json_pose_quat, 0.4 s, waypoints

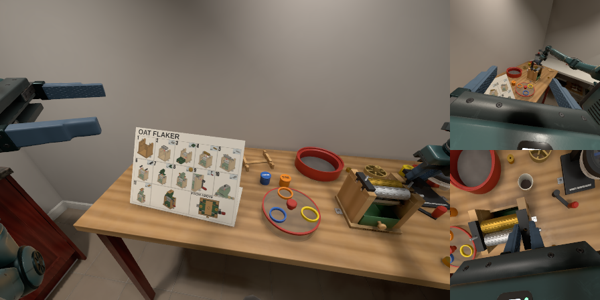R 583 -514 1079, 33 0 -94, -2 -100 0, 19. L 328 232 1353, 55 -83 -7, -83 -54 -12, 110. Base. Camera 117 12 1436, 82 11 -56, 14 -99 0
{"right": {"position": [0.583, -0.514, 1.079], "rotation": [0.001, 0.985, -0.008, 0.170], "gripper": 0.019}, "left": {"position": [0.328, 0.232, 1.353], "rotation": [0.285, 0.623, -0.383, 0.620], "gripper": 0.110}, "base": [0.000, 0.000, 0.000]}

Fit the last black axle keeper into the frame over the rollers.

{"right": {"position": [0.583, -0.514, 1.072], "rotation": [0.000, 0.985, -0.008, 0.170], "gripper": 0.000}}
